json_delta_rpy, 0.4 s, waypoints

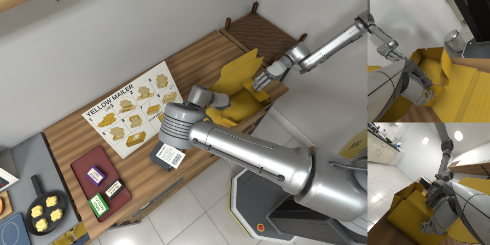R 515 -143 84, 11 47 -87, -1 88 48, 50, tips 13 18 134, 25 84 135, 6 84 135, -11 84 132. L 563 88 52, 19 -17 -97, 51 86 -5, 0, tips 17 -40 133, 23 -57 135, 7 -54 134, -11 -52 129. Base. Camera 258 496 916, 37 -22 -90, -59 -80 -5

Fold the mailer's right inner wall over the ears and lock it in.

{"right": {"position": {"x": 0.5, "y": 0.7, "z": -6.4}, "rotation": {"roll": -0.7, "pitch": -0.1, "yaw": -0.1}, "grip": 0.47, "thumb": {"thumb_x": -0.3, "thumb_y": -0.5, "thumb_z": 0.1}, "index": {"index_x": 0.5, "index_y": -4.0, "index_z": 0.5}, "middle": {"middle_x": 0.1, "middle_y": 1.0, "middle_z": 0.3}, "ring": {"ring_x": 0.0, "ring_y": 0.6, "ring_z": 0.0}}, "left": {"position": {"x": 0.7, "y": 0.6, "z": -3.4}, "rotation": {"roll": -0.1, "pitch": 0.2, "yaw": -0.1}, "grip": 0.05, "thumb": {"thumb_x": -0.2, "thumb_y": 3.0, "thumb_z": 0.0}, "index": {"index_x": -1.0, "index_y": -4.8, "index_z": 0.0}, "middle": {"middle_x": -0.2, "middle_y": -5.0, "middle_z": 0.1}, "ring": {"ring_x": 0.0, "ring_y": -5.0, "ring_z": 0.0}}, "base": {"forward": 0.0, "left": -0.1, "turn_left": 0.0}}
